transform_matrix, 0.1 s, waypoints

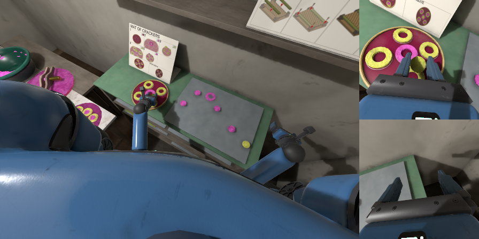R 442 -460 159, 73 -34 -59, -43 -91 0, 94. L 539 330 67, 83 12 -55, 14 -99 0, 42. Camera 89 15 772, 41 11 -91, 25 -97 0
right matrix: 0.533 -0.425 0.732 0.442 -0.250 -0.905 -0.344 -0.460 0.808 0.000 -0.589 0.159; gripper: 0.094
left matrix: 0.540 0.140 0.830 0.539 0.078 -0.990 0.116 0.330 0.838 0.002 -0.545 0.067; gripper: 0.042

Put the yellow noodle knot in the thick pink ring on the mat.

right matrix: 0.533 -0.425 0.732 0.443 -0.250 -0.905 -0.343 -0.460 0.808 0.000 -0.589 0.159
left matrix: 0.539 0.140 0.830 0.559 0.072 -0.990 0.120 0.351 0.839 -0.005 -0.544 0.064; gripper: 0.041
